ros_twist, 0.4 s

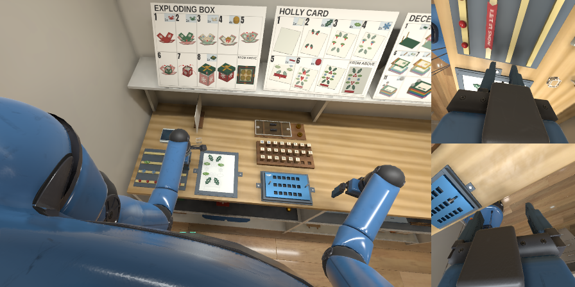R 521 -367 117, 0 0 -100, 0 -100 0, 94. L 436 320 47, 0 -1 -100, 94 33 0, 32. Base. Head 23 58. Camera 93 27 919, 49 21 -85, 39 -92 0

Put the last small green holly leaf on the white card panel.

right_twist: {linear: {x: 0.000, y: 0.000, z: 0.000}, angular: {x: 0.00, y: 0.00, z: 0.00}}
right_gripper: {position: 0.094}
left_twist: {linear: {x: -0.049, y: 0.200, z: 0.010}, angular: {x: 0.01, y: 0.01, z: 0.33}}
left_gripper: {position: 0.032}
cmd_vel: {linear: {x: 0.000, y: 0.000}, angular: {z: 0.000}}
head: {pan: 0.00, tilt: 0.00}
